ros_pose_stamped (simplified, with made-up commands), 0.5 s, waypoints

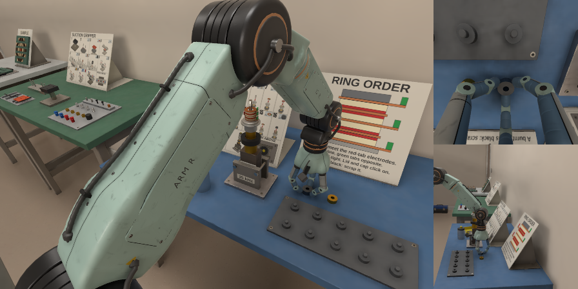R 520 -118 16, 0 -1 -100, 50 87 -1, 26, tips 0 -20 147, 18 11 147, -18 11 147. Base. Camera -42 -220 559, 66 50 -57, 55 -83 -8
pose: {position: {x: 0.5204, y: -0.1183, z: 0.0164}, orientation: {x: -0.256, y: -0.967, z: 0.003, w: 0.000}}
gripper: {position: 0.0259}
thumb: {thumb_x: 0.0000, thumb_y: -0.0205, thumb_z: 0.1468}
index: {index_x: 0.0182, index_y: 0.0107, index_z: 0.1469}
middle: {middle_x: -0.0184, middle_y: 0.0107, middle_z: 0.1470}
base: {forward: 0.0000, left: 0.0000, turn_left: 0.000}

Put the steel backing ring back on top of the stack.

pose: {position: {x: 0.5205, y: -0.1183, z: 0.0281}, orientation: {x: -0.256, y: -0.967, z: 0.003, w: 0.000}}
gripper: {position: 0.0092}
thumb: {thumb_x: 0.0000, thumb_y: -0.0113, thumb_z: 0.1433}
index: {index_x: 0.0072, index_y: 0.0038, index_z: 0.1413}
middle: {middle_x: -0.0069, middle_y: 0.0042, middle_z: 0.1415}
base: {forward: -0.0001, left: -0.0002, turn_left: 0.000}
